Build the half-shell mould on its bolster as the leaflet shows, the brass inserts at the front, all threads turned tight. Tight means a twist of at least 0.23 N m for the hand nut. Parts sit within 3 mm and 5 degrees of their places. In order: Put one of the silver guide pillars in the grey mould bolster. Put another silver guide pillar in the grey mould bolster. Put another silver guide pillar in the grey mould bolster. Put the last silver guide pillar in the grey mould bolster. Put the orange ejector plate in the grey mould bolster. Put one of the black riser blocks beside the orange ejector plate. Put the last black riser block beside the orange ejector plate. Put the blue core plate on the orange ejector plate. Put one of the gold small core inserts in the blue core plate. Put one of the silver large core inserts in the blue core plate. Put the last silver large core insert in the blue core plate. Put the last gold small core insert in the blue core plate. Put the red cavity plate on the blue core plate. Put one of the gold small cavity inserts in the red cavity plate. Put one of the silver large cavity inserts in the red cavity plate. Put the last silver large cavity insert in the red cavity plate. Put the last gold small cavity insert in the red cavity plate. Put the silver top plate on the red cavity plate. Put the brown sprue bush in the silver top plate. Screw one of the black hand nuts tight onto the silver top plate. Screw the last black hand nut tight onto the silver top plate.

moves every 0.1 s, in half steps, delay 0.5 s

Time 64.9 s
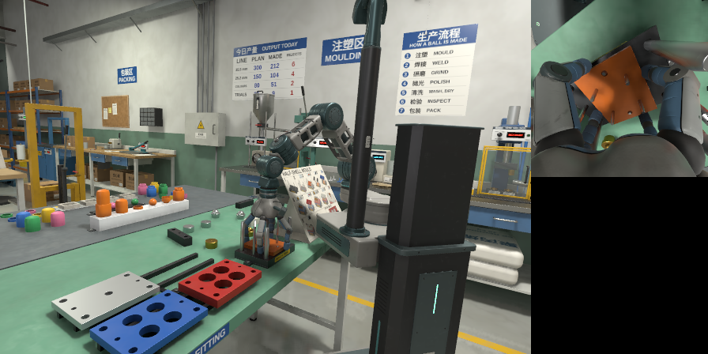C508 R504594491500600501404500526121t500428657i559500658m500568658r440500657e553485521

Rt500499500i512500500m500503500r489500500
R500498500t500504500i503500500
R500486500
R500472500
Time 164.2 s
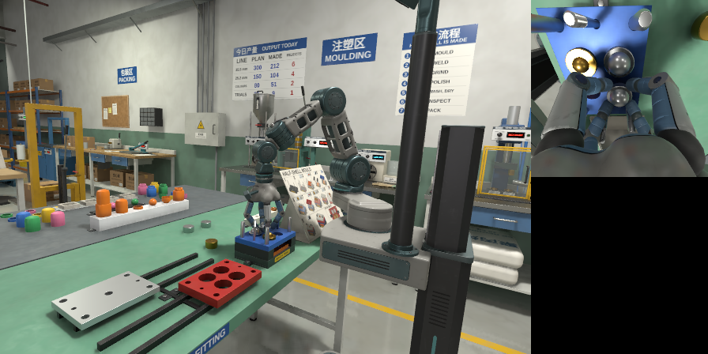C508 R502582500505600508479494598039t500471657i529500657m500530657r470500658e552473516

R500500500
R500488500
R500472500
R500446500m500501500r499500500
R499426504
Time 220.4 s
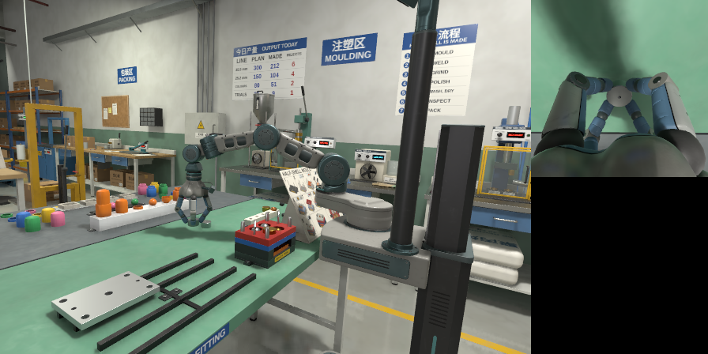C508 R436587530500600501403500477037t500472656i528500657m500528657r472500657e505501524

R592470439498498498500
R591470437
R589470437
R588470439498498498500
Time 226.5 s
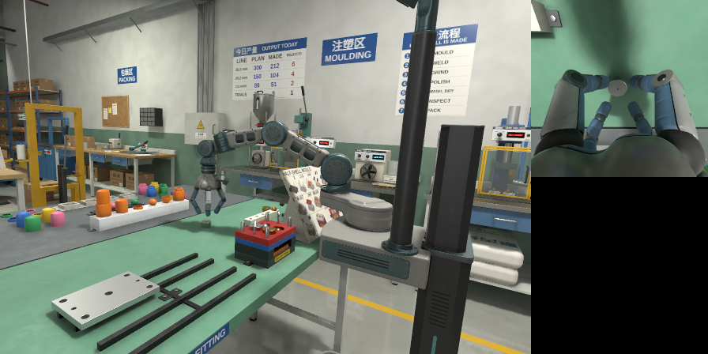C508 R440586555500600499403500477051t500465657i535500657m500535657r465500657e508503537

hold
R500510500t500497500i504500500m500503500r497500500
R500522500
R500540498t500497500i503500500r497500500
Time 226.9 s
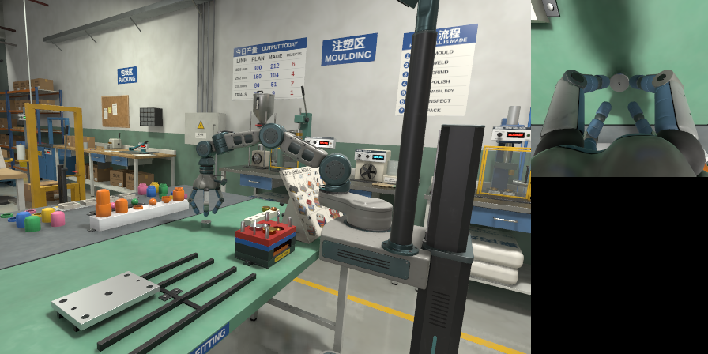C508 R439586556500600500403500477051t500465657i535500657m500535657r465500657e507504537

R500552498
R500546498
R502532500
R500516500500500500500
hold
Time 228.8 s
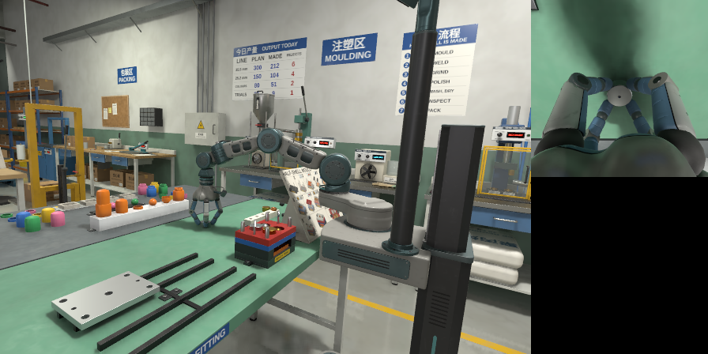C508 R439598555500600500403500477040t500470658i529500658m500530658r470500658e505509537

R544448448e551444482
R561456431500502500500
R569466422t500518491
R573470418498502498500
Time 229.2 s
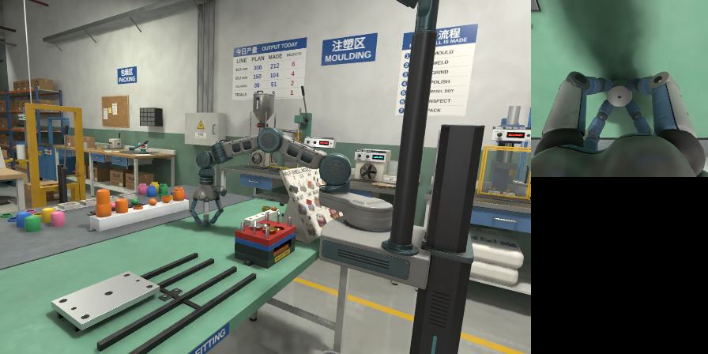C508 R440595554500600500403500477037t500472656i528500656m500528657r472500656e506506537

R573472418498502498500
R573472418
R573470418
R575470421498502498500
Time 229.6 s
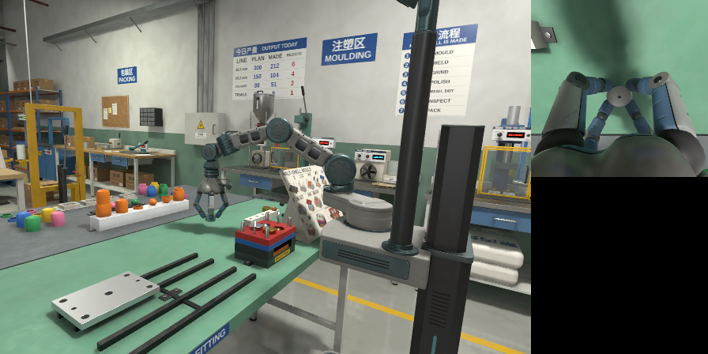C508 R449586543499600501402499478037t500472656i528500656m500528657r472500656e518494532

R580470427
R585470434e573464483
R590470439500502498500e577466486
R594470444e580468490
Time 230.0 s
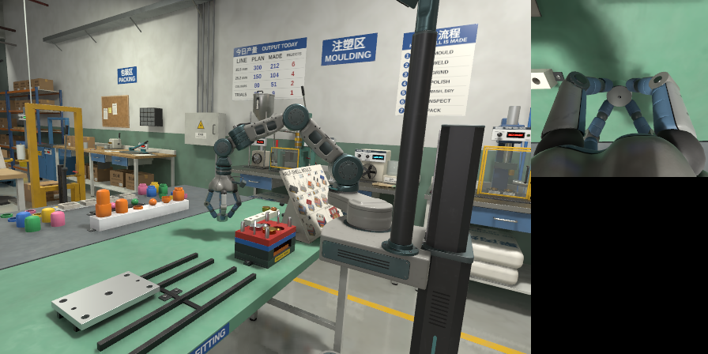C508 R464581527499600500402500479037t500472656i528500656m500528657r472500656e531483525

R591472451e578474494
R583474458e569476499
R563484469498502500500
R538498480
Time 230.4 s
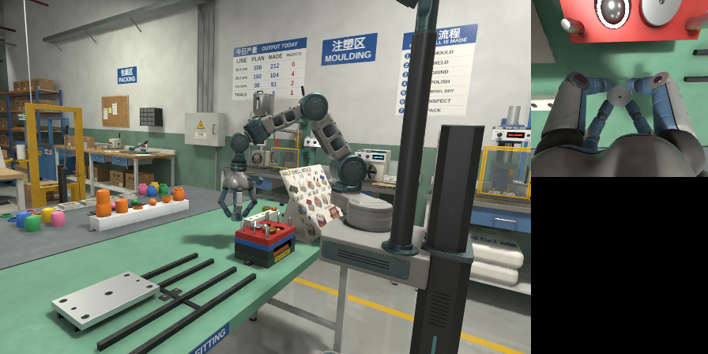C508 R483574510500600500402500481037t500472656i528500656m500528657r472500656e546475521

R518504491
R507502497t500517493
hold
hold
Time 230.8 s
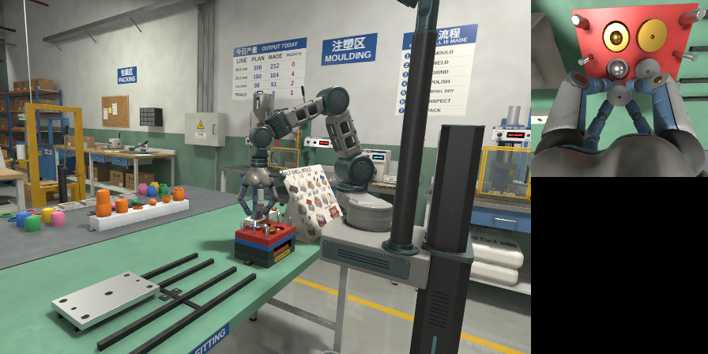C508 R499569502500600501402500481037t500472656i528500656m500528657r472500656e561470520

hold
hold
R500508500
R500520500
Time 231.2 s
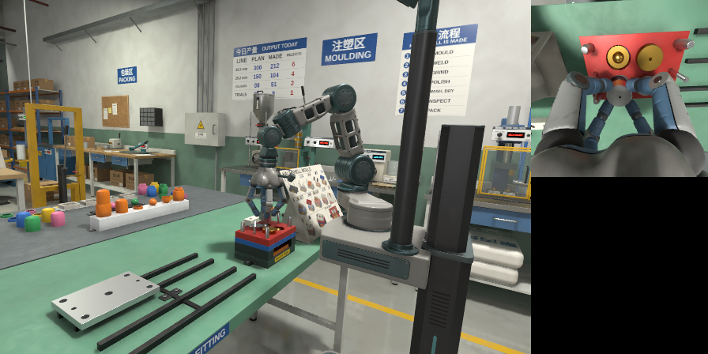C508 R503570500500600500402500482037t500472656i528500656m500528657r472500656e562469520

R500526500
R502526500
R500520500
R502516500
R500510500
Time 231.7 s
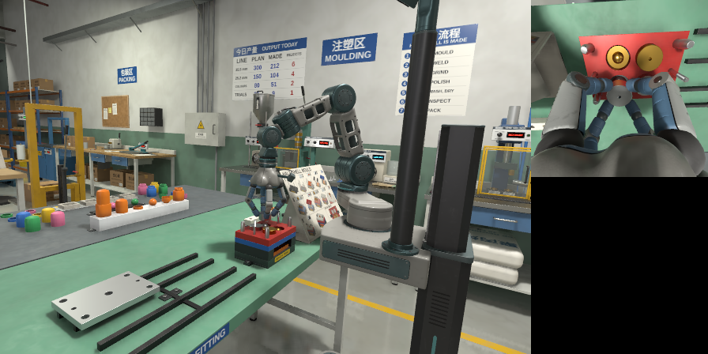C508 R502572500500600500402500482037t500472656i528500656m500528657r472500656e561470520

hold
hold
hold
Rt500509496i486500493m500485493r515500493
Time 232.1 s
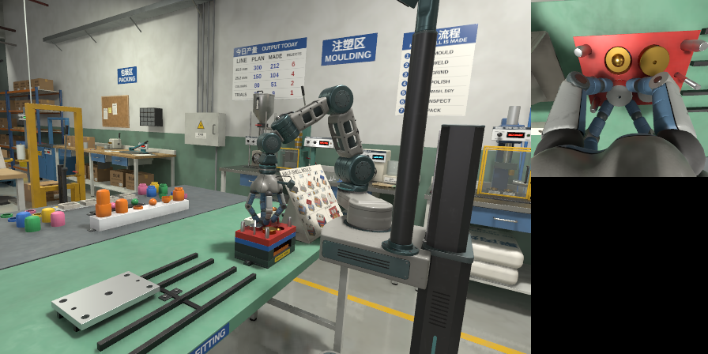C508 R503576500500600500402500482037t500472656i528500656m500528657r472500656e559471519

Rt500501500i501500500m500501500r499500500
Rt500498500i502500500m500502500r498500500
Rt500496500i504500500m500503500r497500500
hold
R502500500
Rm500503500r498500500
Rt500498501i502500501r497500501
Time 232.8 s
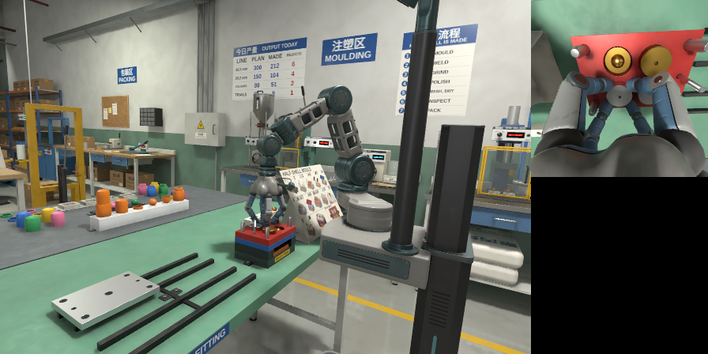C508 R503577500500600500402500482040t500471656i529500656m500530657r470500657e559471519

R500494500
R500480500
R498458500m500501500r499500500
R497436504t500499500i501500500
R493432521r499500500
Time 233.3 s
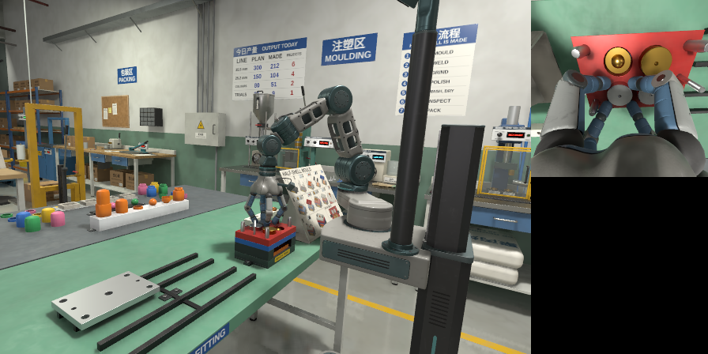C508 R503577500500600500402500482046t500467656i533500656m500533657r467500657e559471519

R482448548i501500500
R472476575500498498500
R465498596
R463510606
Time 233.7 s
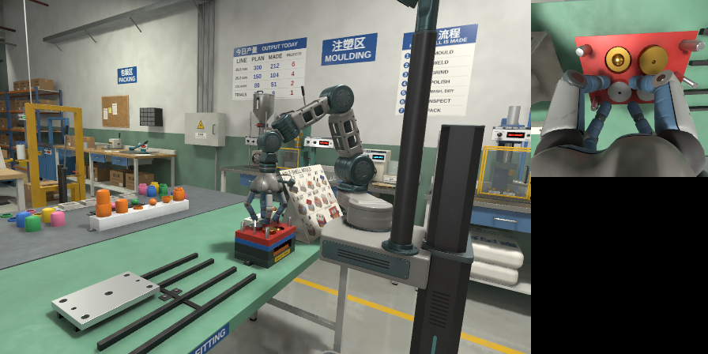C508 R503571500500600500402500482050t500466657i534500657m500535657r465500657e563469521

R461514607
R461514607
R461512607502498500500
R461512607e464528535
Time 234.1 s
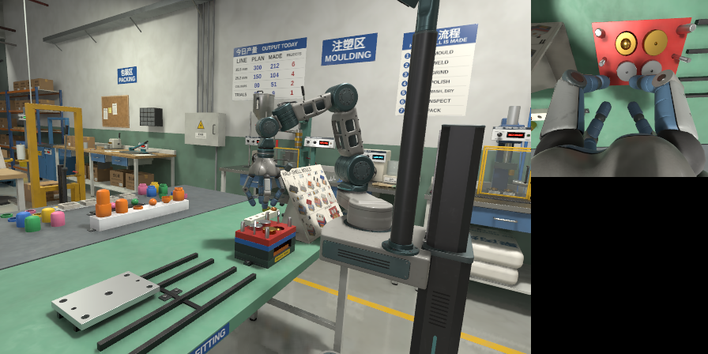C508 R498562512500600500402500481051t500465657i535500657m500535657r465500657e563469524

R461512607
R463514608
R463514608
R469514609502498502500
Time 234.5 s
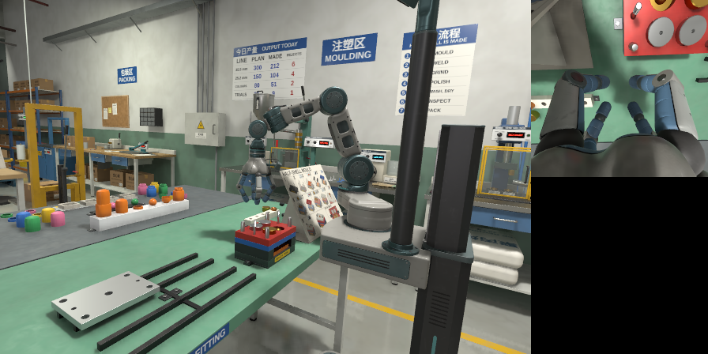C508 R490565537501600499402501480051t500465657i535500657m500535657r465500657e555472531

R479514610
R491514612
R501514613
R513514611
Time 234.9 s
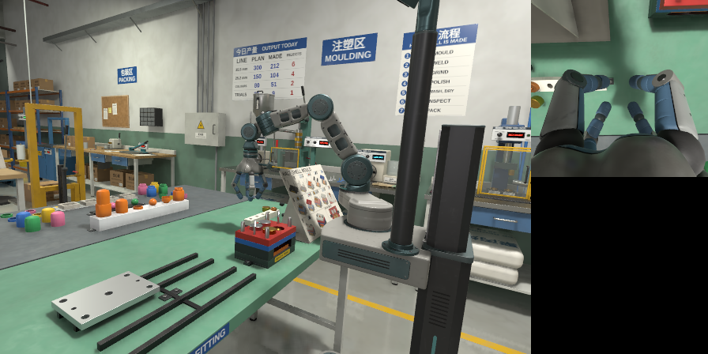C508 R482568559501600500402501480051t500465657i535500657m500535657r465500657e546479539

R523514611
R534512606502498500500
R545512602e515532549
R553512599e521532550
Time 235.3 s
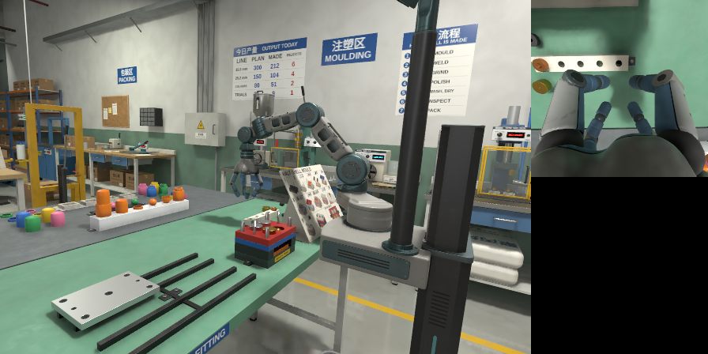C508 R480570580501600500402500479051t500465657i535500657m500535657r465500657e541486550

R560512598e523530548
R558512594
R554512585500498500500
R542508569
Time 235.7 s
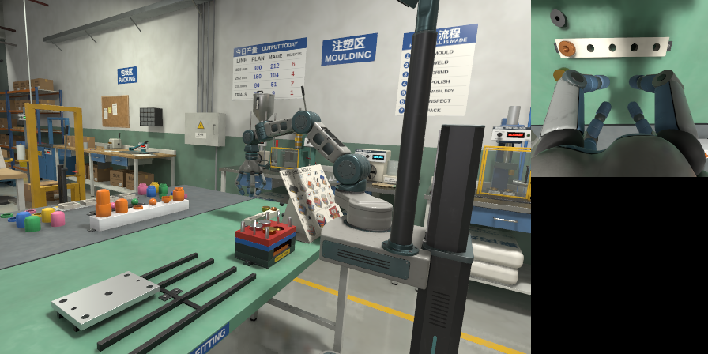C508 R487573605501600500402500478051t500465657i535500657m500535657r465500657e541492561

R529506547
R514502524
R507500509
hold
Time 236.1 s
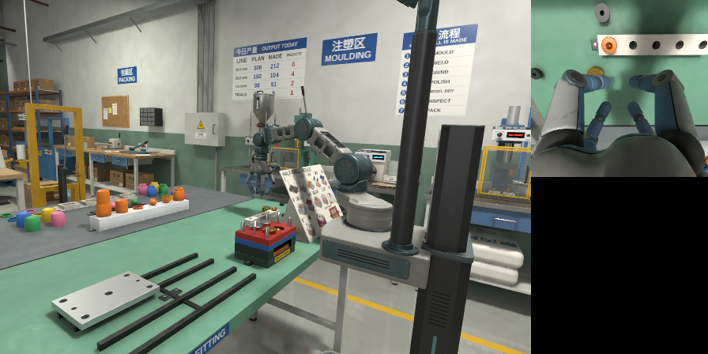C508 R499576624500600500403500478051t500465657i535500657m500535657r465500657e545499571

R500500500
hold
hold
R500510498t500497500i504500500m500504500r497500500
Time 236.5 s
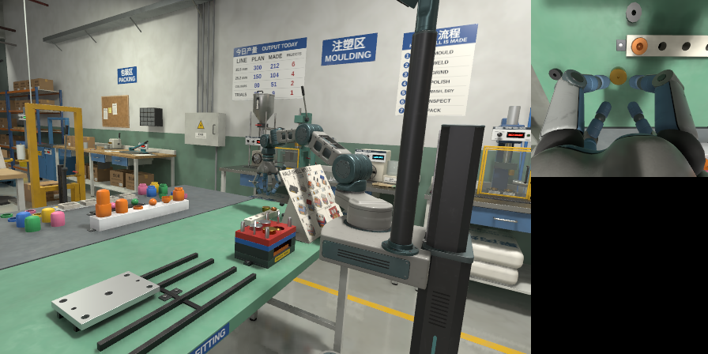C508 R503577631500600500403500477051t500465657i535500657m500535657r465500657e546502574

R500522498
R500546500
R500564500
R502574498
R502570498
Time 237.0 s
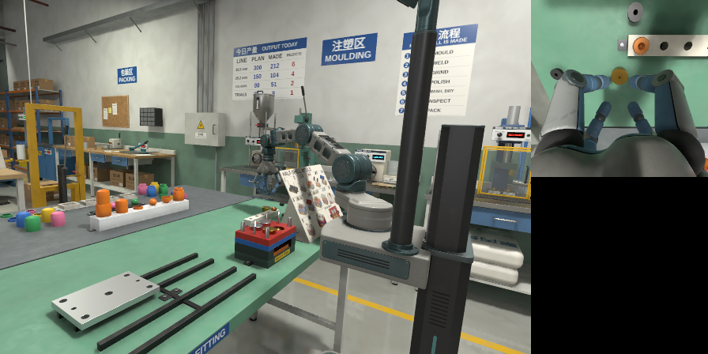C508 R503577631500600500403500477052t500464657i536500657m500536657r464500657e546502574

R502554500
R500534500e503522505
R500514500e504510501
R502504500
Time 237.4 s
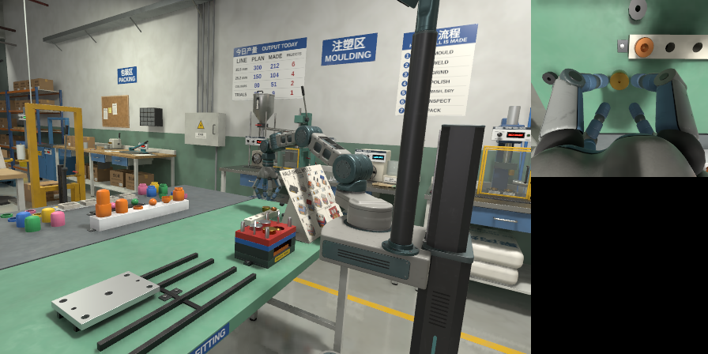C508 R503587631500600500403500477058t500462657i539500657m500539657r462500657e545506576

hold
hold
hold
hold
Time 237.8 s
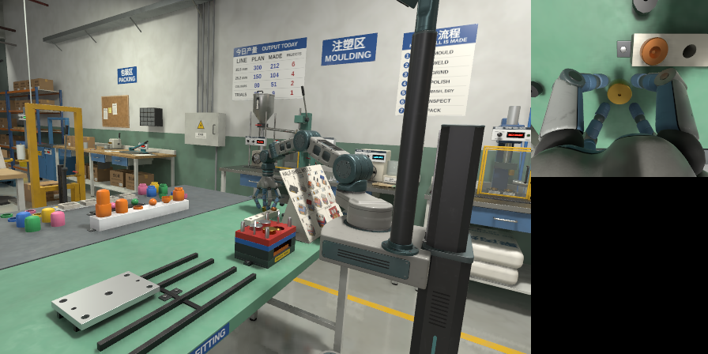C508 R503597631501600500403500477058t500462657i539500657m500539657r462500657e545510577

Rt500505500i495500500m500495500r506500500
Rt500511500i489500500m500489500r512500500
Rt500511500i489500500r512500500
Rt500506500i490500500m500490500r505500500
Rt500499500i500500501m500500501
Rt500508497i489500495m500488495r514500494
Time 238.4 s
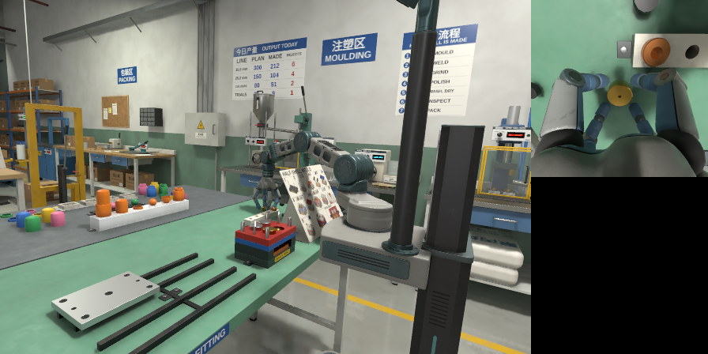C508 R503597631500600500403500477058t500462657i539500657m500539657r462500657e545509577

Rt500515494i479500490m500479490r524500489
Rt500516493i477500489m500477489r525500488
R500498500
R498486498
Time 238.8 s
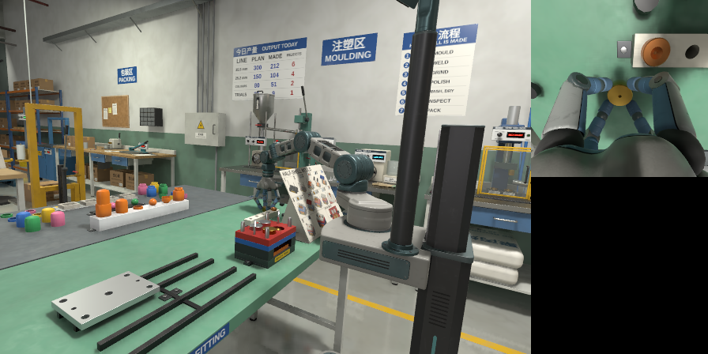C508 R503597631500600500403500477041t500470658i530500658m500530658r470500658e545509577

R497472493t500514494
R486458472t500515493i477500488m500476488r525500487
R476452446t500517492i474500486m500473486r528500485
R466458420t500519491i471500484m500470484r531500483
R460468405t500520490i470500483m500469483r532500482
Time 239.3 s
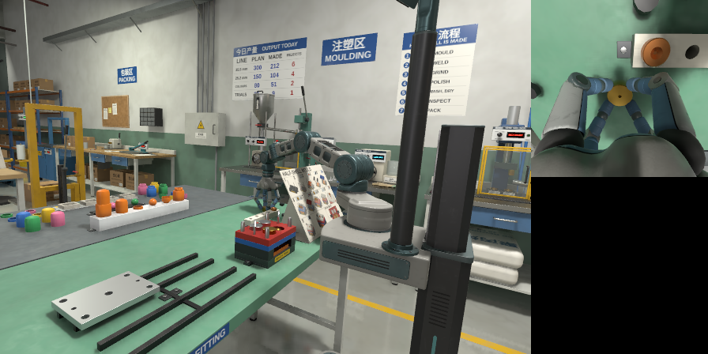C508 R503597631500600500403500477037t500472657i529500657m500529657r472500657e545509577

R455474398500498500500
R453474396e492466448
R455476396
R457476396
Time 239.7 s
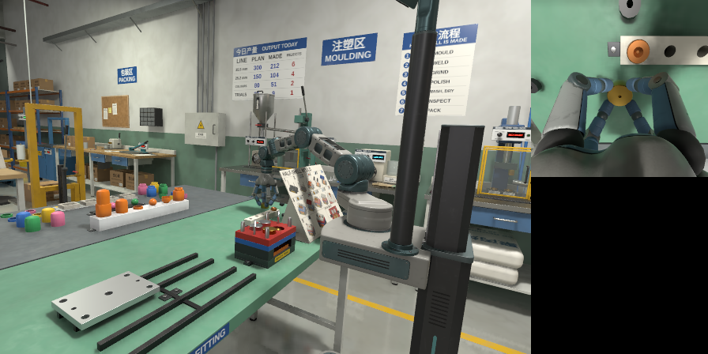C508 R499588621500600500403500477037t500473657i528500657m500529657r472500657e545500570

R455476398
R455476396498498500500
R462474395
R470474392
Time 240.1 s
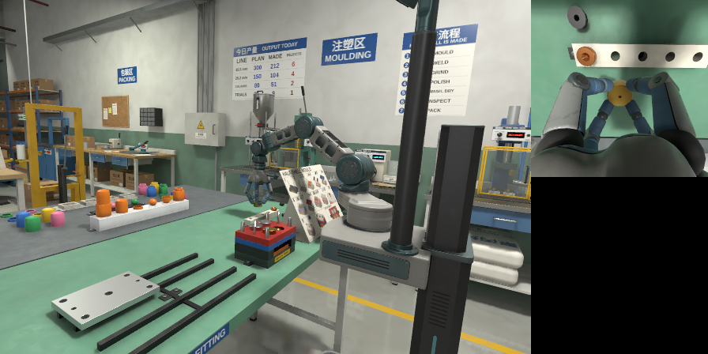C508 R490584602500600501403500477037t500473656i528500657m500529657r472500657e543492559

R481474390
R493474390500498500500
R507472390e523478453
R521472392e531476456
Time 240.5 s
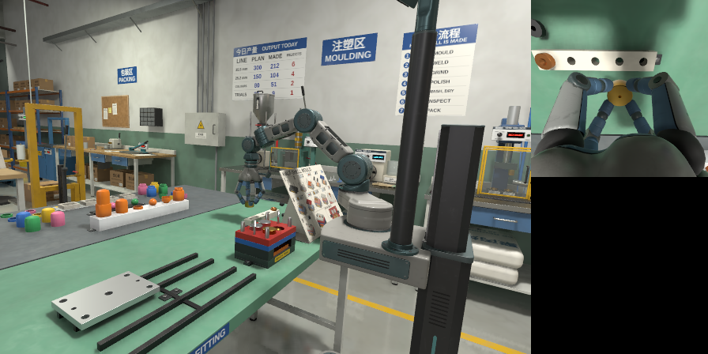C508 R480579578500600500403500476037t500473656i528500657m500529657r472500657e541486549

R534472396498498500500
R542474397
R554474401
R561474404
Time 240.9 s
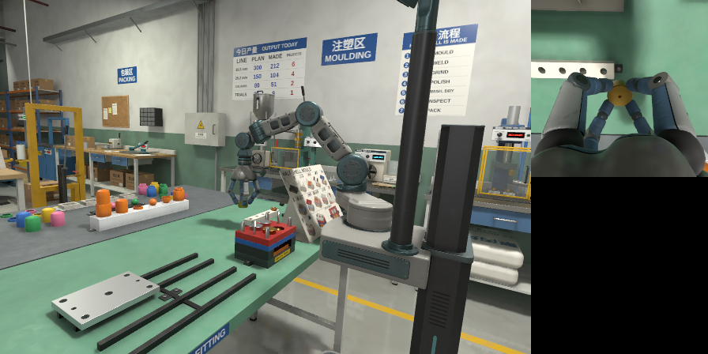C508 R478574558500600501403500475037t500473656i528500657m500529657r472500657e543480538

R563474409
R563476409
R563476407498498498500
R563476407
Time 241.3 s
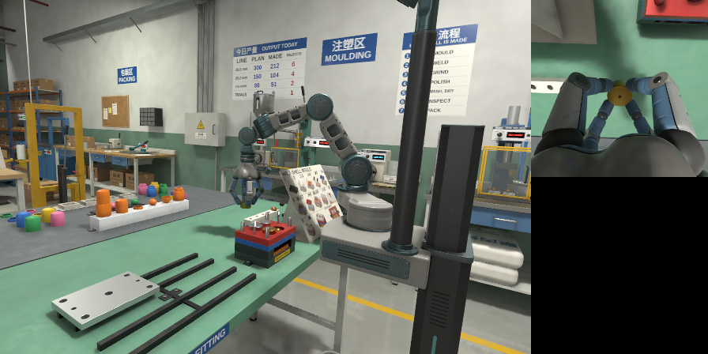C508 R487569534500600501403500475037t500473656i528500657m500529657r472500657e553474529

R563478409
R560486412t500519491m499469482
R548514428
R534540449
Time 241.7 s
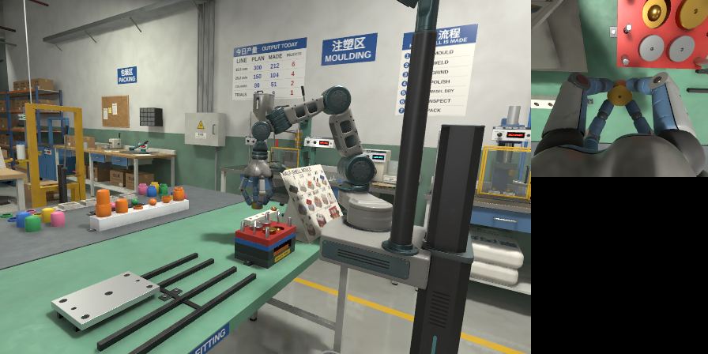C508 R498564517500600501403500475037t500473656i528500657m500529657r472500657e565468524

R516546474
R505534491e492508487
R500518498e497508491
Re500502498
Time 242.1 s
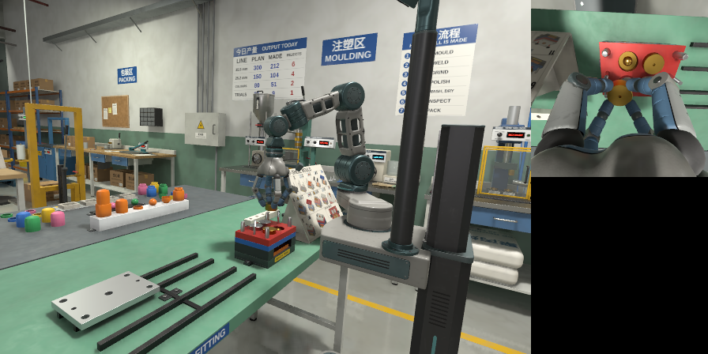C508 R512562497500600501403500474037t500473656i528500657m500529657r472500657e571466522

hold
hold
hold
R500508502
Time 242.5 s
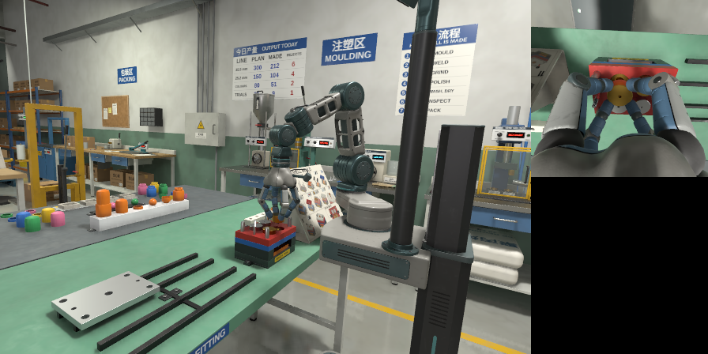C508 R514570493501600500403501474037t500473656i528500657m500529657r472500657e569468520

R499518504
R501524504m499469482
R500524502m499469482
R500522500m499469482
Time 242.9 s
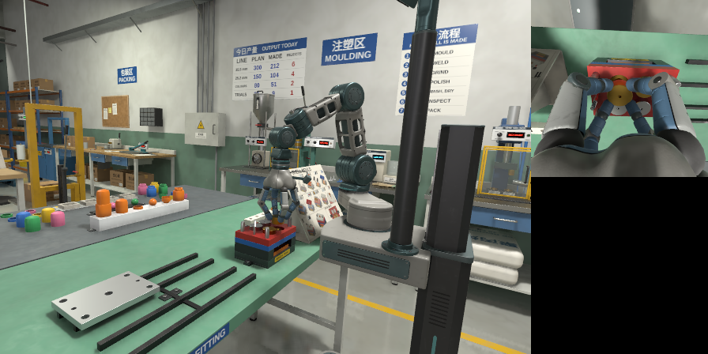C508 R514570493500600500404500474037t500473656i528500657m500529657r472500657e569468520

R500516500m499469482
R500508502m499469482
R500502502m499469482
Rm499469482
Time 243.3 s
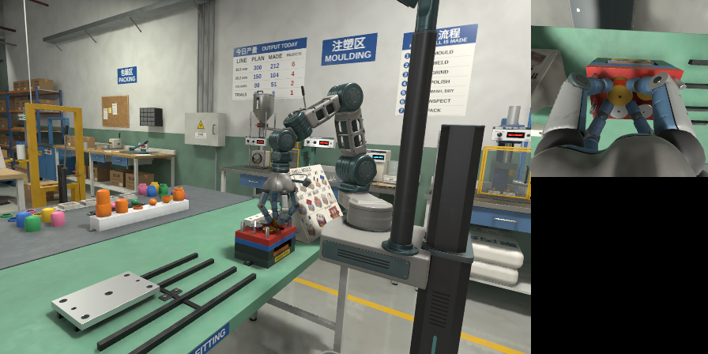C508 R514574494501600500404501474037t500473656i528500657m500529657r472500657e567468519

Rm499469482
Rm499469482
R500500500t500510496i484500493m499483493r517500493
Rt500499500i499500500m500499500r499500500
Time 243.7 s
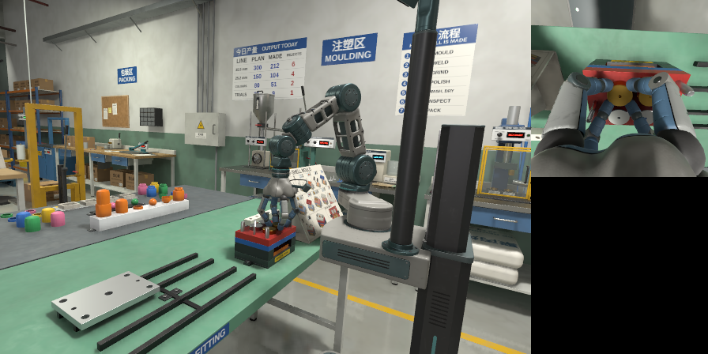C508 R514577493501600500404501474037t500473656i528500657m500529657r472500657e566469518

Rt500498500i502500500m500502500r498500500
Rt500496500i504500500m500504500r496500500
Rt500496500i504500500m500504500r496500500
hold
Ri502500500r497500500
hold
R500492500
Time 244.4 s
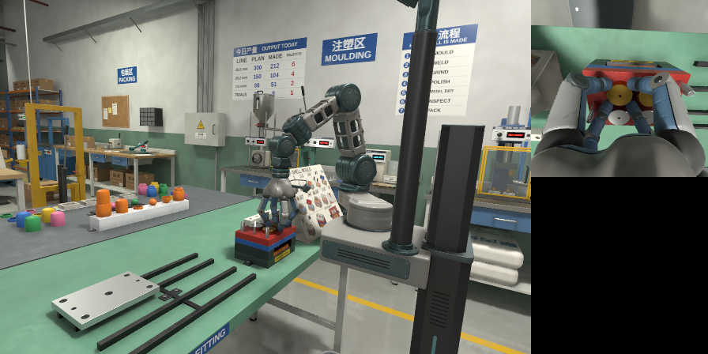C508 R514577493500600500404500474043t500469657i531500657m500531657r469500657e566469518

R500480500
R500460500m500501500
R500438500t500499500i501500500
R500434500m500501500r499500500
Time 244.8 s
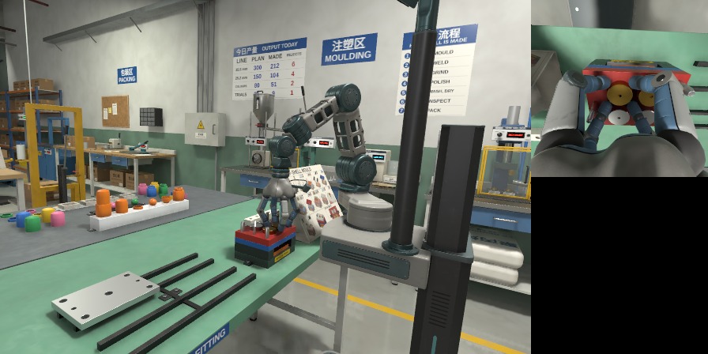C508 R514577493501600500404501474048t500466657i534500657m500534657r466500657e566469518

R500448500500498500500t500498500
R498470500
hold
R500498500
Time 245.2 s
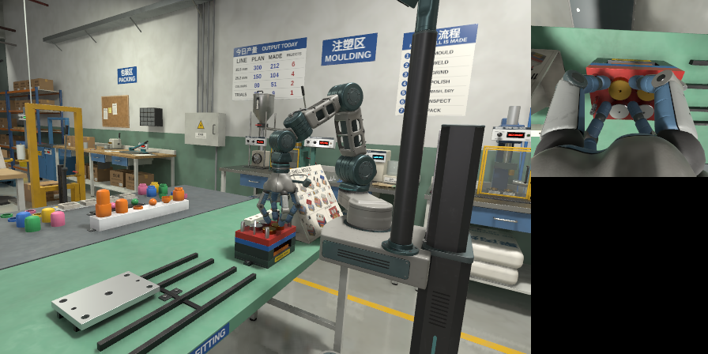C508 R514569493500600500404500474049t500466657i534500657m500535657r465500657e570467520

hold
hold
B497500496
B489500485
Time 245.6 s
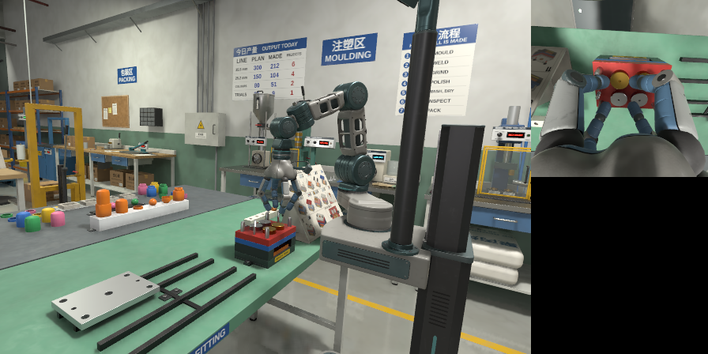C508 R514562494500600500404500473051t500464657i535500657m500535657r464500657e573466522

B477501468
B466502451
R504498501 B458502439
B453503434
R500500500500502500500 B450503430
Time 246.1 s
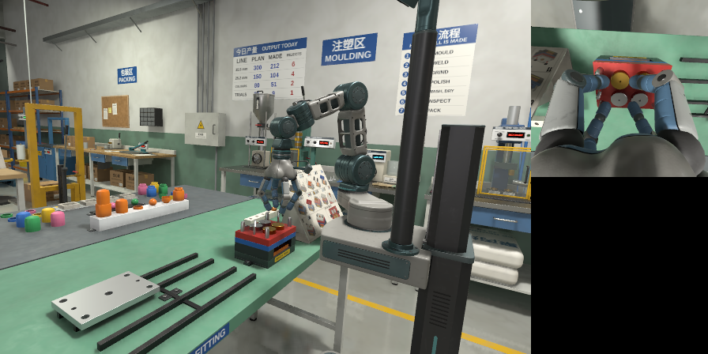C508 R515562494501600500403500474052t500464657i535500657m500535657r464500657e575466521

B450504431
R500500500 B454503437
B462502448
B471502462
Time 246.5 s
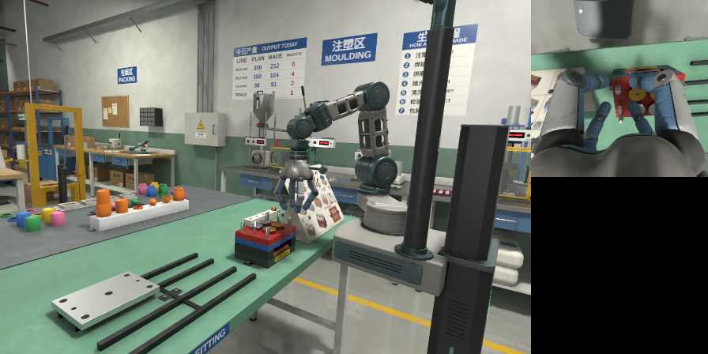C508 R536562498500600500400500494052t500464657i535500657m500535657r464500657e596466515

B482501476
R498500500 B492501494
R496500499500498500500 B492501513
B483500529
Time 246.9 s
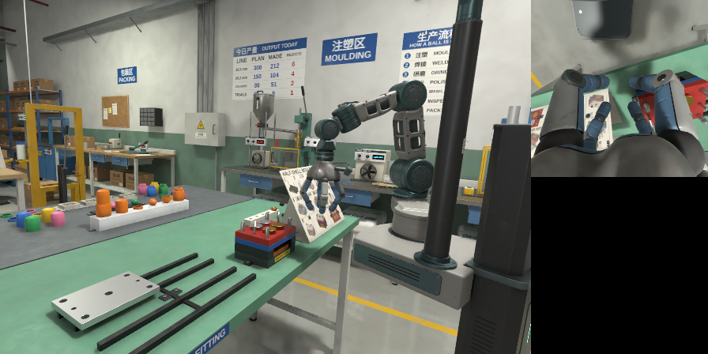C508 R554562498500600500401500511052t500464657i535500657m500535657r464500657e619466503

B470499545
B461499557
R500500498 B454498565
R500500498 B451497571
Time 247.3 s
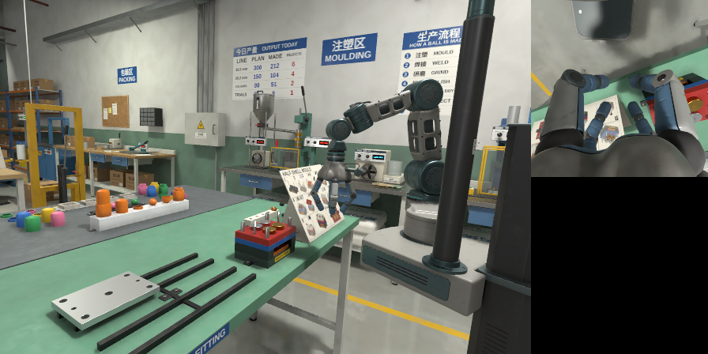C508 R559562495500600500401500512052t500464657i535500657m500535657r464500657e624466499

B451497573
B454497567
B459498559
B467498547
